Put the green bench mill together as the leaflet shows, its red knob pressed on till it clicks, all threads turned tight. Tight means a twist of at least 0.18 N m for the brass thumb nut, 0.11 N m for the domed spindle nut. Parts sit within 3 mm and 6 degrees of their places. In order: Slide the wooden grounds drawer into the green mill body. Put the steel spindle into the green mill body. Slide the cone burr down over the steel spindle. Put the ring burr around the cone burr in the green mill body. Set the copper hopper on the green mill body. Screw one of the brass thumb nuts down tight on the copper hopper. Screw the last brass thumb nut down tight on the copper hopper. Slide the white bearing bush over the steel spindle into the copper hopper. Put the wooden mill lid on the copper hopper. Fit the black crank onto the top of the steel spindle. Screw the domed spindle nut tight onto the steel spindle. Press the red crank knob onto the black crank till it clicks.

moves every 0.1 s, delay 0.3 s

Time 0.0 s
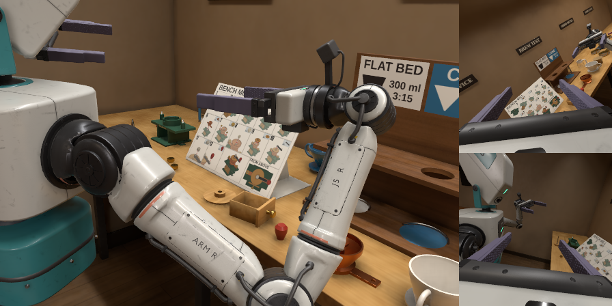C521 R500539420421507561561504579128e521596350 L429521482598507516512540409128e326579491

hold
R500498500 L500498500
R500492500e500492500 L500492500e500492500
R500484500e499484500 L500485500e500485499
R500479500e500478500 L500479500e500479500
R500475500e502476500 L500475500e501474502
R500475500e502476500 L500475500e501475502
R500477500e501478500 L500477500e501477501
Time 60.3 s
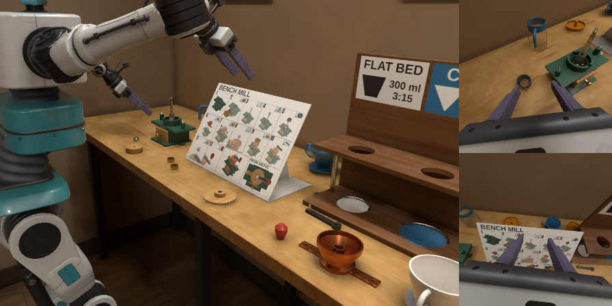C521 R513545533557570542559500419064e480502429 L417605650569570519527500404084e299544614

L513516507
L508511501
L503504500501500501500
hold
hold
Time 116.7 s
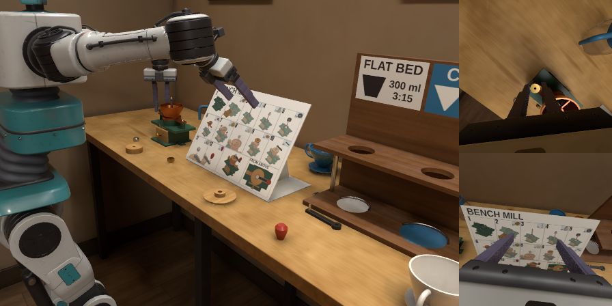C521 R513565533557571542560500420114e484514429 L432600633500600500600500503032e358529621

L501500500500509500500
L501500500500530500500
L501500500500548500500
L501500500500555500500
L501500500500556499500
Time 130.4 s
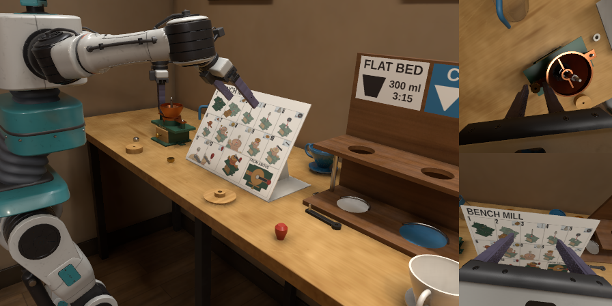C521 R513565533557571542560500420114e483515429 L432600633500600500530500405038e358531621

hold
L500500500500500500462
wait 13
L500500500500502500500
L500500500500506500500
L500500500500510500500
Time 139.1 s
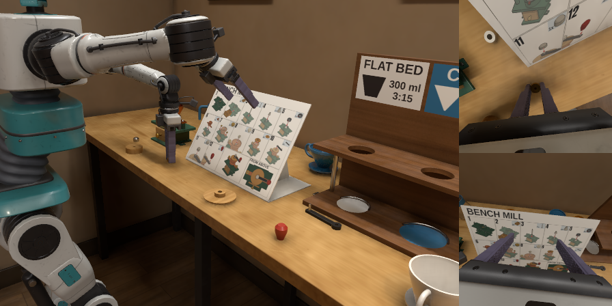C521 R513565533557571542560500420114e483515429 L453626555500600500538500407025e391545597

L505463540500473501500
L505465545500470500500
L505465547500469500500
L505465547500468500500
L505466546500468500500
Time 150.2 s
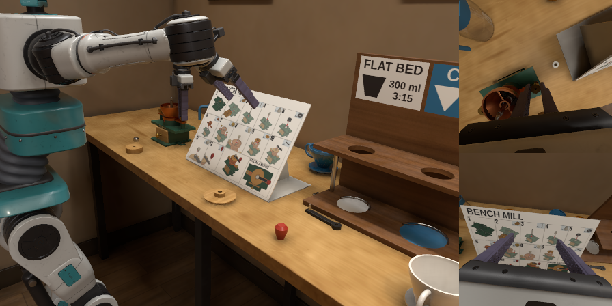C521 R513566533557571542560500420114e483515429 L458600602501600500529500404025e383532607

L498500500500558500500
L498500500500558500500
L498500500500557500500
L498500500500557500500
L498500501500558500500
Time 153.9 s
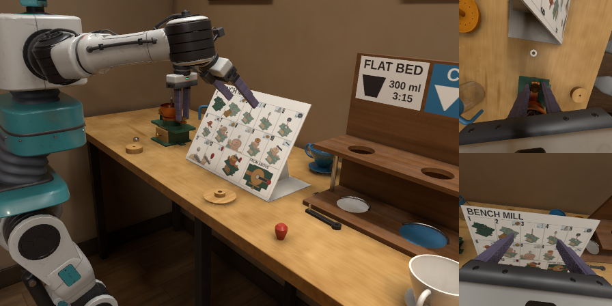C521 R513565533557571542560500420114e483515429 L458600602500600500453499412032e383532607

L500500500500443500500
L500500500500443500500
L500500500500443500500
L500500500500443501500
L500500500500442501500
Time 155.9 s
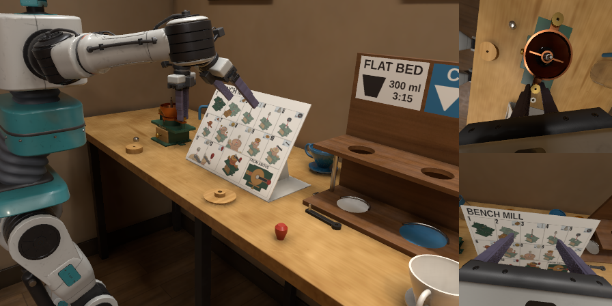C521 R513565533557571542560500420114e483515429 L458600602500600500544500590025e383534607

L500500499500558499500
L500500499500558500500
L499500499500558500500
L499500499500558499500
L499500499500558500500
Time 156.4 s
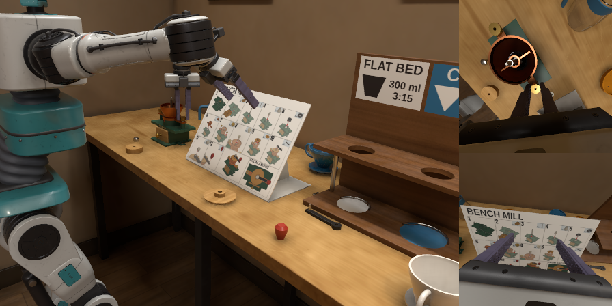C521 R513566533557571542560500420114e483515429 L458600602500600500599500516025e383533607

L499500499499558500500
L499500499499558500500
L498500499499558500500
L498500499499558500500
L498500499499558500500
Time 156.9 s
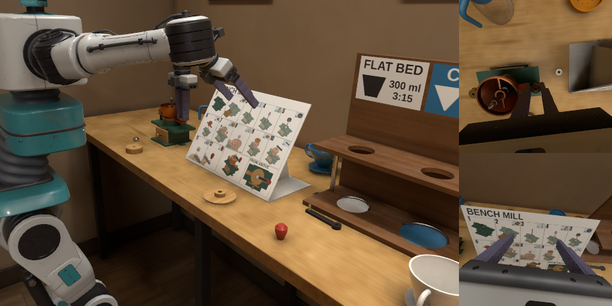C521 R513566533557571542560500420114e483515429 L458600602500600500560500420025e383532607

L498500499499558500500
L498500500499558500500
L498500500499558500500
L498500500500557500500
L498500500500557500500
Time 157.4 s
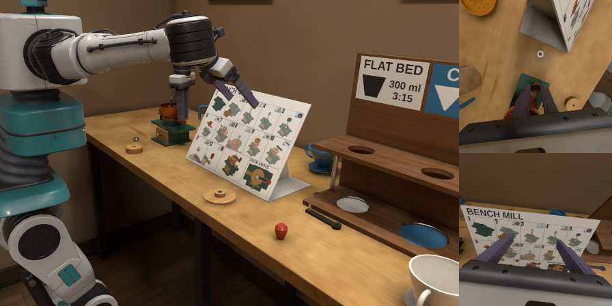C521 R513566533557571542560500420114e483515429 L458600602500600500456500410025e383532607

L498500500500558500500
L498500501500558500500
L499500501500558500500
L499500501500558500500
L499500501500557500500
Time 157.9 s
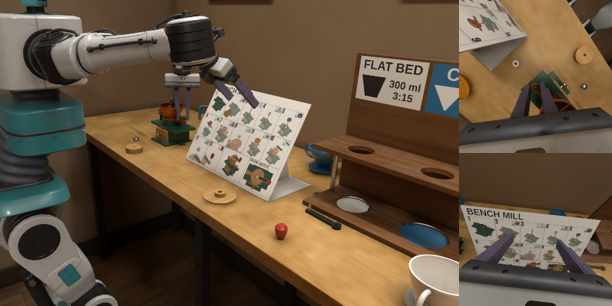C521 R513566533557571542560500420114e483515429 L458600601500600500400500498025e383532607

L499500501500557499500
L499500500500557499500
L500500500500548500500
L500500500500526500500
L500500500500508500500
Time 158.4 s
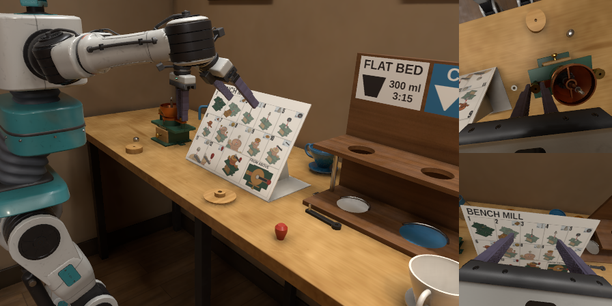C521 R513566533557571542560500420114e483515429 L458600602500600500453500588025e383531607

hold
hold
L500500500500500500510
L500500500500500500507
hold
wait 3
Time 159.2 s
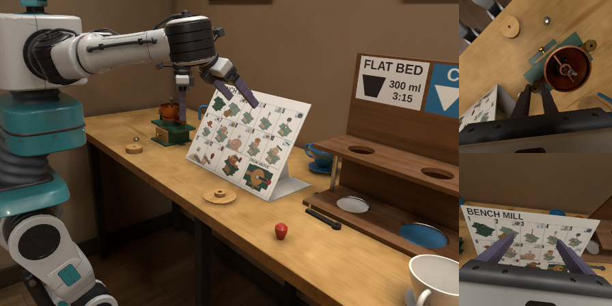C521 R513565533557571542560500420114e483515429 L458600602500600501485499599025e383531607

L500500500500491500500
L500500500500468500500
L500500500500450500500
L500500500500444500500
L500500500500443500500
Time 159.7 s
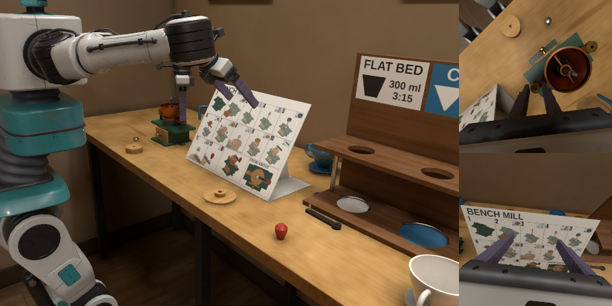C521 R513565533557571542560500420114e483515429 L458600602500600500480500598032e383531607

L500500500500443500500
L500500500499443500500
L500500500499442500500
L499500500500442501500
L499500500500443501500
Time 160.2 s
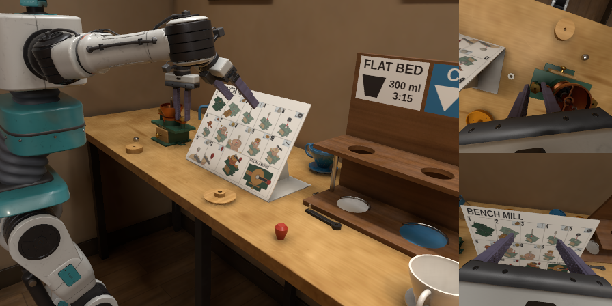C521 R513565533557571542560500420114e483515429 L458600602500600500406500533032e383532607

L500500500500443500500
L500500500500443500500
L500500500500443500500
L500500500500443500500
L500500500500443500500
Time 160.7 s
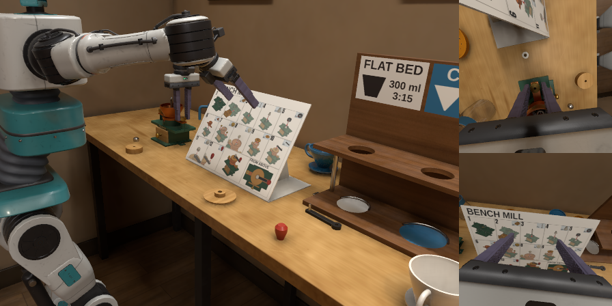C521 R513565533557571542560500420114e483515429 L458600602500600500427499431032e383532607

L500500500500442500500
L500500500500442501500
L500500500500443501500
L501500500500443500500
L500500500500443500500
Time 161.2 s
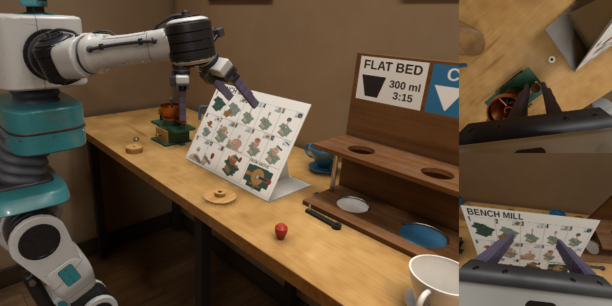C521 R513565533557571542560500420114e483515429 L458600602501600500528499404032e382533608

L500500500500443500500
L500500500500443500500
L500499500500442500500
L500499500500442501500e501497499
L500500500500443501500
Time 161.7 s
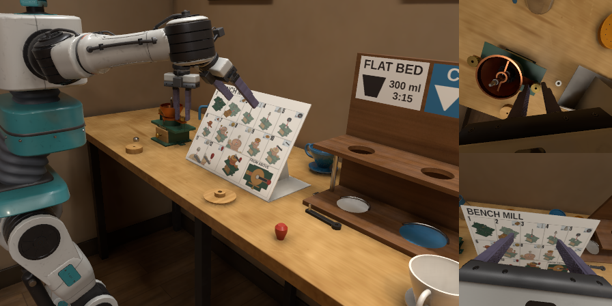C521 R513565533557571542560500420114e483515429 L458600602501600500598499480032e382534608

L500500500500443500500
L500500500500452500468
L500500500500474500500
hold
hold
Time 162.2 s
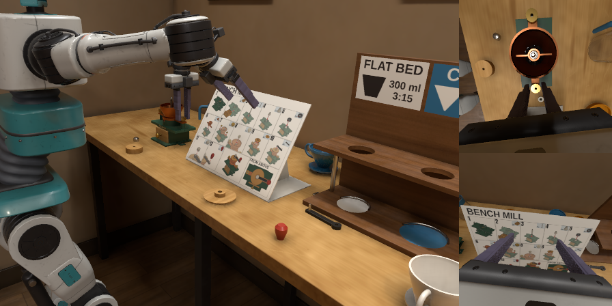C521 R513565533557571542560500420114e483515429 L458600602501600500562499578032e383533608

hold
hold
L500500499499509500500
L500500499499531500500
L500500499500550500500
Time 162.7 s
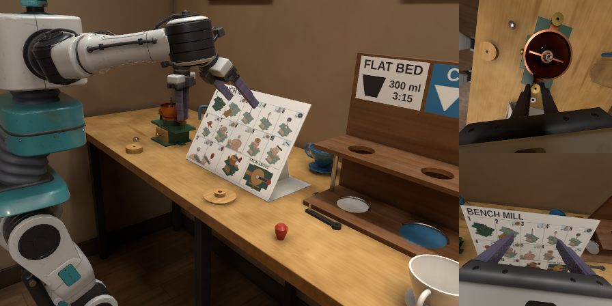C521 R513565533557571542560500420114e483515429 L458600602501600501543499590024e383533607

L500500499500557500500
L500500499500557500500
L499500499500557500500
L499500499500558500500
L499500499500558500500
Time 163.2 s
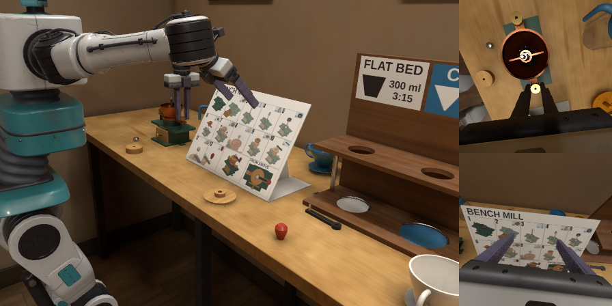C521 R513565533557571542560500420114e483515429 L458600602501600500589499546024e383533608

L499500499500557500500
L499500499500557499500
L499500499499558499500
L498500499499558500500
L498500499500557500500
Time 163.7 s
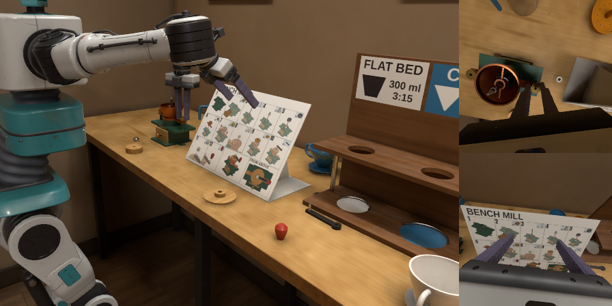C521 R513566533557571542560500420114e483515429 L458600602500600500582500443024e383532607

L498500499500557500500
L498500499500557500500
L498500500500557501500
L498500500500558501500
L498500500500558500500
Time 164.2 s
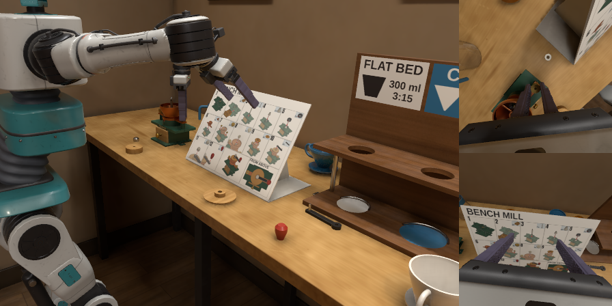C521 R513566533557571542560500420114e483515429 L458600602501600500487500401024e383532608

L498500500500557500500
L498500500500557500500
L499500500500557500500
L499500500501557500500
L499500501501557500500
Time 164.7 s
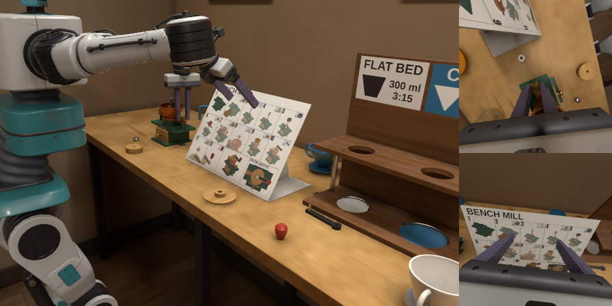C521 R513566533557571542560500420114e483515429 L458600602500600499406500467024e383532607

L499500500500558500500
L499500500500558500500
L499500500500557500500
L500500500500548500500
L500500500500526500500
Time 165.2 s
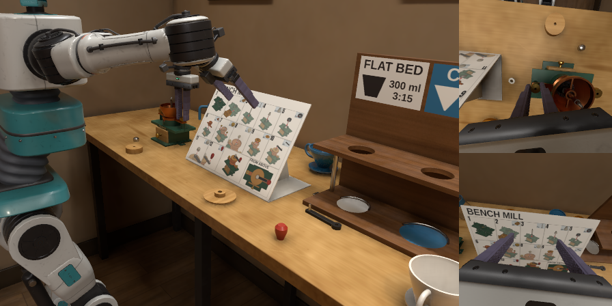C521 R513565533557571542560500420114e483515429 L458600602500600500427500568024e383531607

hold
hold
L500500500500500500510
L500500500500500500508
hold
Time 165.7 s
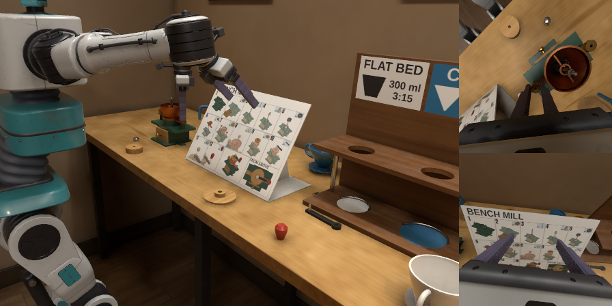C521 R513565533557571542560500420114e483515429 L458600602500600501485499599024e383531607

hold
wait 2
L500500500500499500500
L500500500500481500500
L500500500500458500500
L500500500500446500500
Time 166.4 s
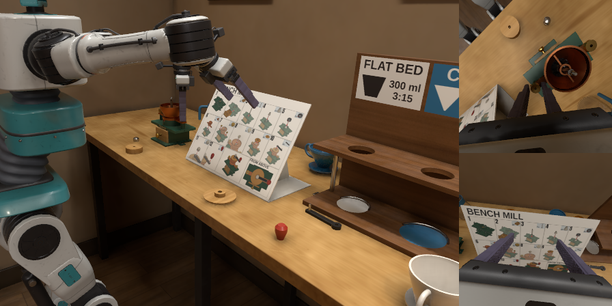C521 R513565533557571542560500420114e483515429 L458600602500600501485499599032e383531607

L500500500500444500500
L500500500500444500500
L500500500500444500500
L500500500500444500500
L499500500500443500500
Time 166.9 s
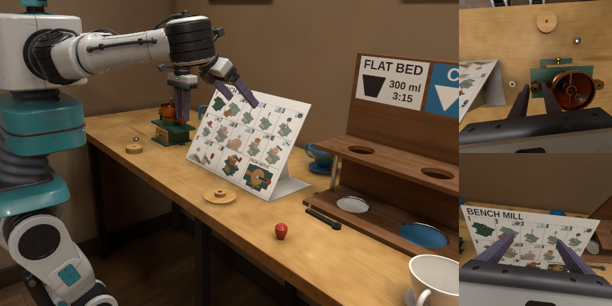C521 R513565533557571542560500420114e483515429 L458600602500600500422499563032e383531607

L499500500500443500500
L500500500499444500500
L500500500499444500500
L500500500500444501500
L500500500500444501500
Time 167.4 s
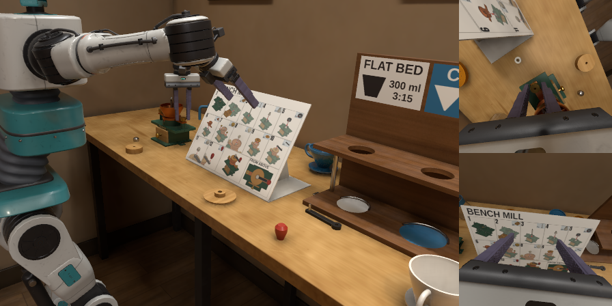C521 R513565533557571542560500420114e483515429 L458600602500600500408500461032e383532607

L500500500500444500500
L500500500500444500500
L500500500500443500500
L500500500500443500500
L500500500500444501500
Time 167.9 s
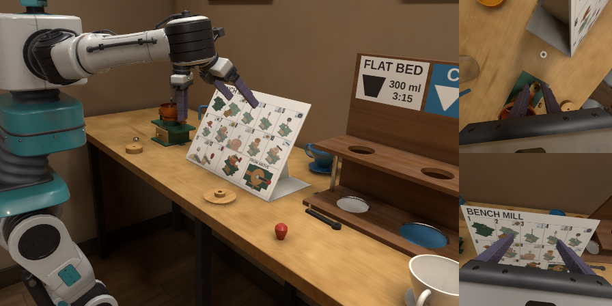C521 R513565533557571542560500420114e483515429 L458600602500600499490499401032e383533607

L500500500500444501500
L500500500500444500500
L500500500501444500500
L500499500500444501500
L500499500500444501500
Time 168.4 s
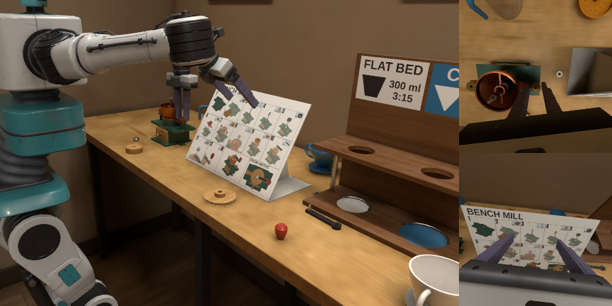C521 R513565533557571542560500420114e483515429 L458600602500600499583499444032e383533607

L500500500500445500468
L500500500500463500500
L500500500500485500500
hold
hold
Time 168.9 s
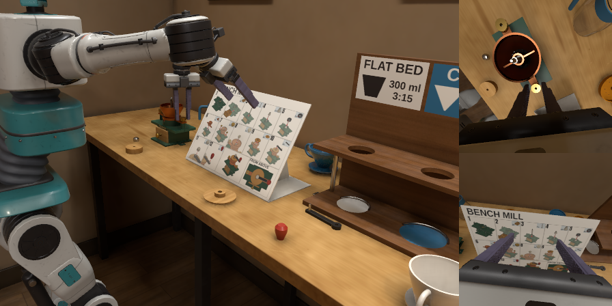C521 R513565533557571542560500420114e483515429 L458600602501600500589499545032e383534608

hold
L500500499500502500500
L500500499500519500500
L500500499500541500500
L500501499500553500500
L499501499500556500500
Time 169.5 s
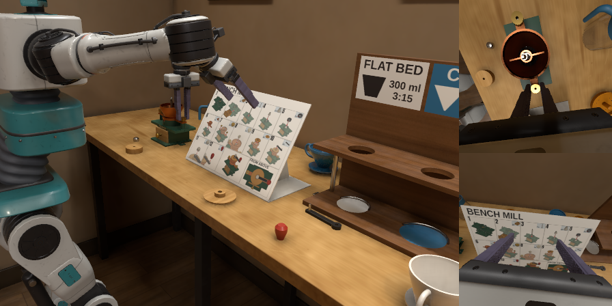C521 R513565533557571542560500420114e483515429 L458600602501600500583499556024e383534608

L499501499500556500500
L499501499500556500500
L499501499500556500500
L499501499500556500500
L498501499499556500500
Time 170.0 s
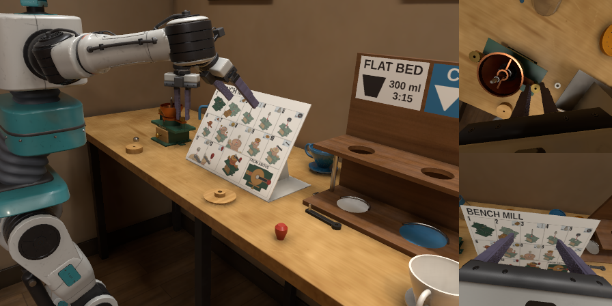C521 R513566533557571542560500420114e483515429 L458600602500600500595500468024e383533607

L498501499499555500500
L498501499499555500500
L498501499499556500500
L498501499500556500500
L498501500500556500500
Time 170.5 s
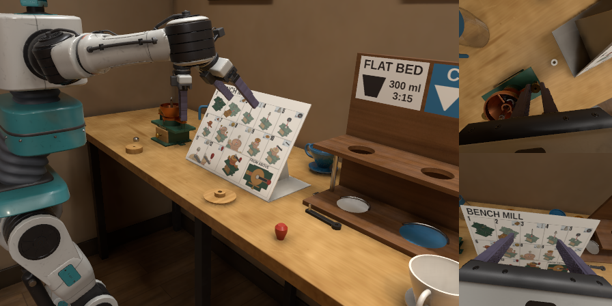C521 R513566533557571542560500420114e483515429 L458600602500600500520500402024e383533607

L498501500500556500500
L498501500500555500500
L498501500500555500500
L498501500500556500500
L499501501500556500500
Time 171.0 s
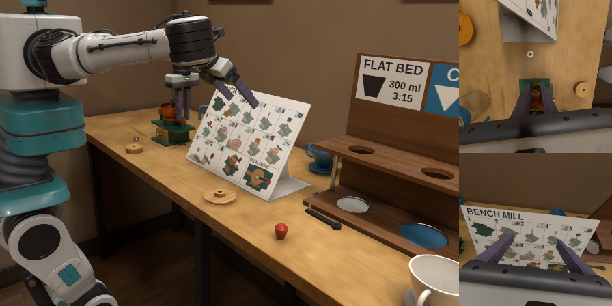C521 R513566533557571542560500420114e483515429 L458600602500600500425500434024e383532607

L499501501500556500500
L499501501501556500500
L499501500501556500500
L499500500500557500500
L499500501500555500500
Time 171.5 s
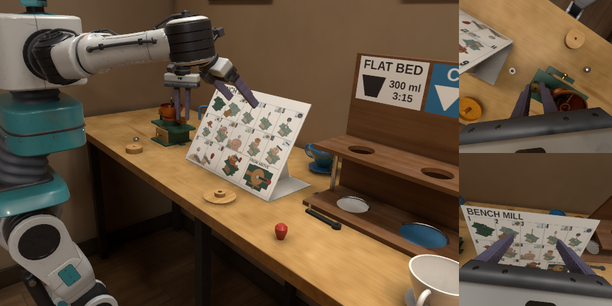C521 R513565533557571542560500420114e483515429 L458600602500600499405500531024e383532607

L500500501500537500500
L500500500500515500500
hold
L500500500501499500500
L500500500500498500500
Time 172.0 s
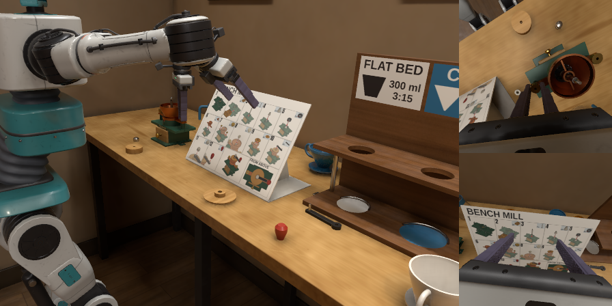C521 R513565533557571542560500420114e483515429 L458600602500600500468500595025e383532607

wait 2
L500500500500501500500
L500500500500503500500
L500500500500505500500
L500500500500506500500
L500500500500498500500
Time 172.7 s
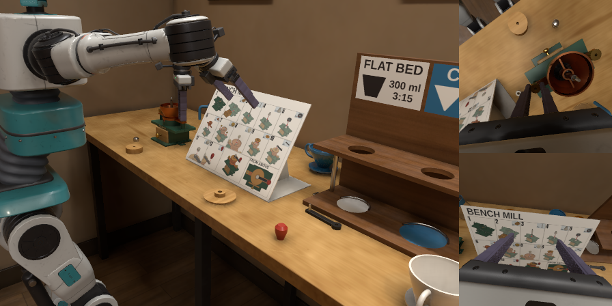C521 R513565533557571542560500420114e483515429 L458600602500600500471500596024e383531607

hold
hold
hold
hold
L500500500500499500510
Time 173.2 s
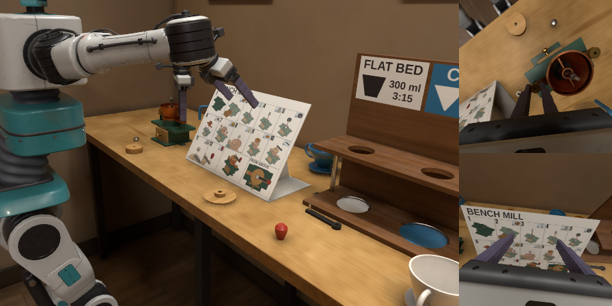C521 R513565533557571542560500420114e483515429 L458600602500600500474500596024e383531607

L500500500500499500508
hold
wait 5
L500500500500500500468
hold
hold
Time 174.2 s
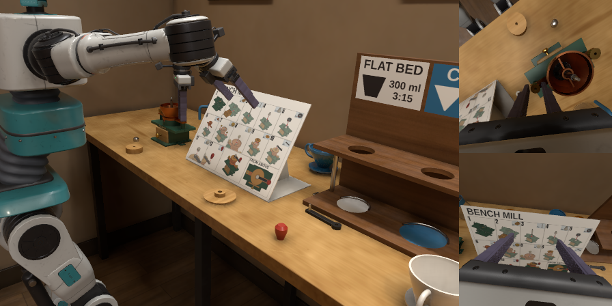C521 R513565533557571542560500420114e483515429 L458600602500600500473500596032e383531607

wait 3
L500500500500501500500
L500500500500503500500
L500500500500505500500
L500500500500506500500
L500500500500507500500
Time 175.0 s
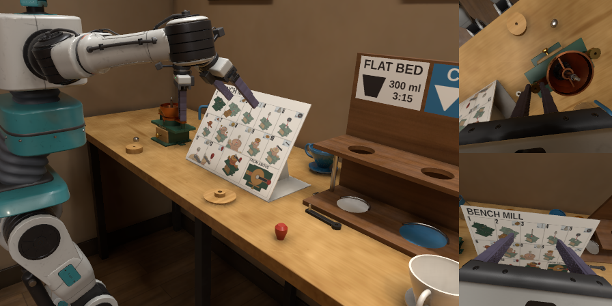C521 R513565533557571542560500420114e483515429 L458600602500600500473500596024e383531607

L500500500500507500500
L500500500500507500500
L500500500500507500500
L500500500500506500500
hold
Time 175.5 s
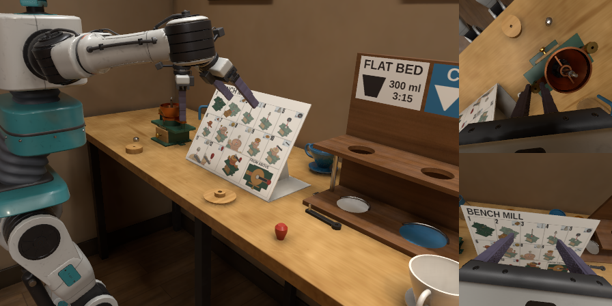C521 R513565533557571542560500420114e483515429 L458600602500600500483500599024e383531607

hold
L500500500500502500510
L500500500500502500508
hold
hold
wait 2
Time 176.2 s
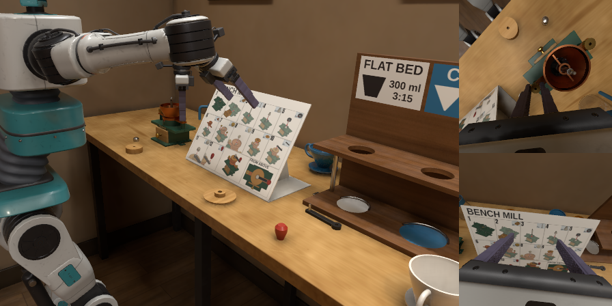C521 R513565533557571542560500420114e483515429 L458600602500600500488500599024e383531607

hold
hold
L500485500
L500471500500498500514
L500470498500490502500
L500479496499481504500
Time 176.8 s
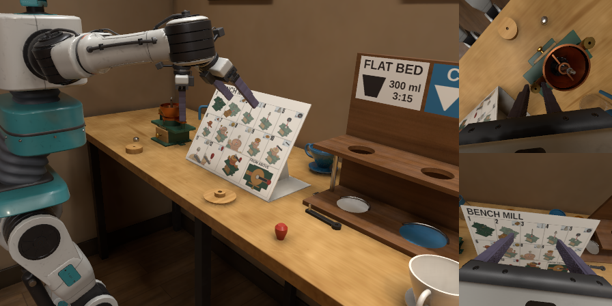C521 R513565533557571542560500420114e483515429 L458600602500600500490500599032e383531607

L501492494498474505500
L501504493497470506500
L501509492497468506500
L502509492496467505500
L503509492496468505500
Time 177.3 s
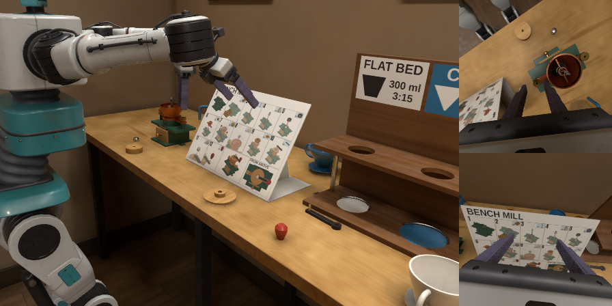C521 R513565533557571542560500420114e483515429 L458589600496600498464500593046e386526605

L503510492495468504500
L503509492495468503500
L503509492494467503500
L504509492494467502500
L505508492494468501500
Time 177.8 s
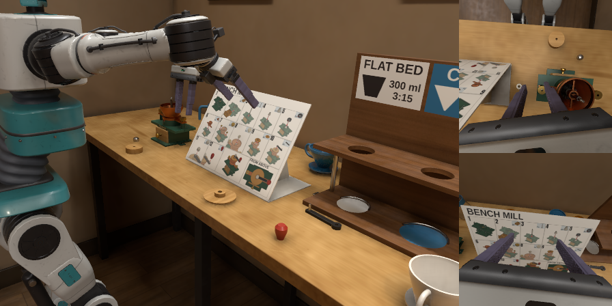C521 R513565533557571542560500420114e483515429 L459594596490598485417500555046e391529600

L505508492493468500500
L506508493493467499500
L506509493493467499500
L506508494494468498500
L507508494494468497500
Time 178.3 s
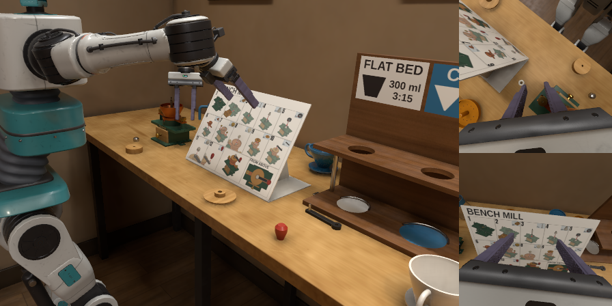C521 R513565533557571542560500420114e483515429 L462598591501596471400500496046e386535605

L507508495494467497500
L507509496495467496500
L506509496495467495500
L506508497496467495500
L506509498497467495500
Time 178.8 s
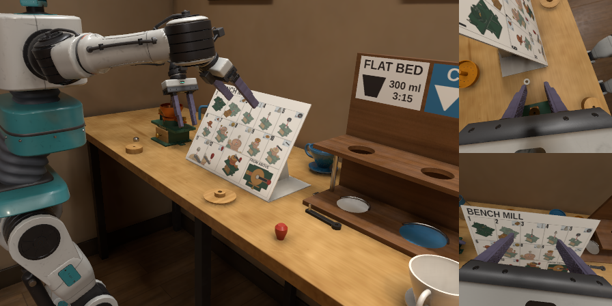C521 R513565533557571542560500420114e483515429 L465603588526591468422500438046e373541613

L506509498497468494500
L505509498498468494500
L506509499499468494500
L507510500499471494500
L509514501499481496500
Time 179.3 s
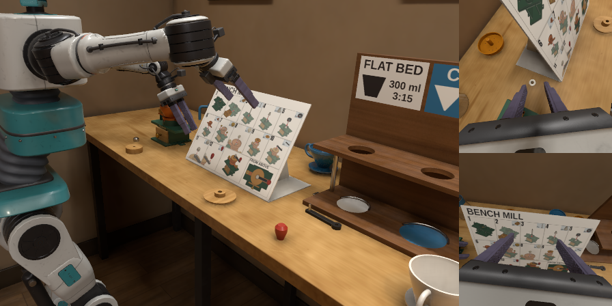C521 R513565533557571542560500420114e483515429 L469608586550586486472501404046e363545617

L510516502500492498500
L506511502
hold
L500500500
hold
